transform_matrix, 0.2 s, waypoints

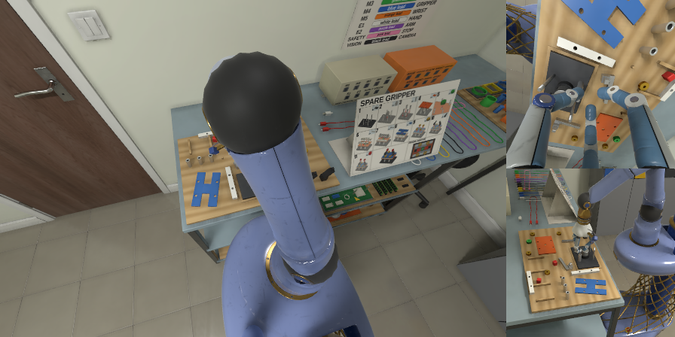R 430 60 134, 3 -1 -100, 99 -16 3, 25, tips 0 -20 147, 18 10 146, -18 11 147. Base. Head -15 57. Camera 7 132 728, 52 -14 -84, -27 -96 0
matrix: 0.155 0.987 0.032 0.430 0.988 -0.155 -0.006 0.060 -0.001 0.033 -0.999 0.134; gripper: 0.025; thumb: 0.000 -0.020 0.147; index: 0.018 0.010 0.146; middle: -0.018 0.011 0.147
base: 0.000 0.000 0.000
head: -0.269 0.999

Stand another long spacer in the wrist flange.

matrix: 0.183 0.982 0.042 0.453 0.983 -0.183 -0.005 0.105 0.003 0.042 -0.999 0.134; gripper: 0.024; thumb: 0.000 -0.019 0.146; middle: -0.017 0.010 0.147
head: -0.263 0.998
